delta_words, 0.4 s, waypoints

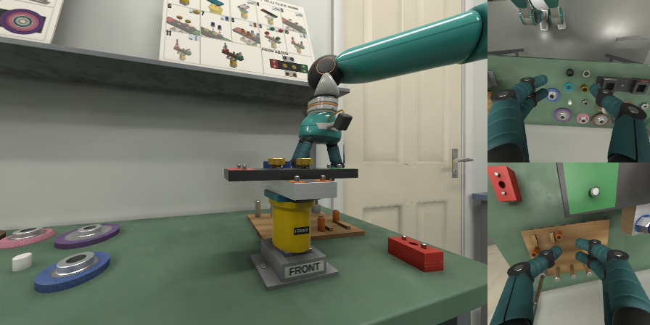R 154 45 351, -9 100 0, -99 -9 -13, 20, tips 0 -19 145, 12 18 147, -12 18 147. L -268 -73 55, 1 100 1, -96 1 -27, 64, tips 0 41 145, 12 -40 147, -12 -40 147. Base. Head -18 0. Camera 160, 0 0 100, 100 0 0

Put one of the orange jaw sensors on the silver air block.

R right 20 down 52 away 5 tipnear 1 ccw 8 close 1t500500500m500500500 L right 0t500500500i500501500m500501500 B500500500 E500500
